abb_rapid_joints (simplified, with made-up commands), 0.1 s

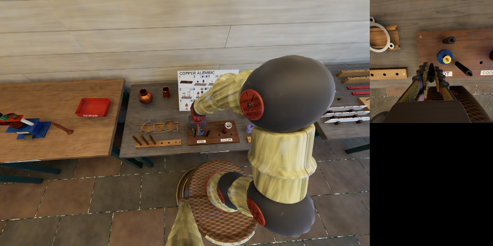R joints -15 -7 39 120 0 27 15, 380 98 95, 1 1 -100, 1 -100 -1, 14. Torso joints 120. Base. Camera 39 188 872, 47 -3 -88, -6 -100 0
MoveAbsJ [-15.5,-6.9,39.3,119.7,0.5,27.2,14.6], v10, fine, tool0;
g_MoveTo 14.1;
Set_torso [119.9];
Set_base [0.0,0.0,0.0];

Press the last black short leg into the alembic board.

MoveAbsJ [-15.4,-6.5,39.7,119.6,0.5,26.5,14.5], v30, fine, tool0;
g_MoveTo 0.2;
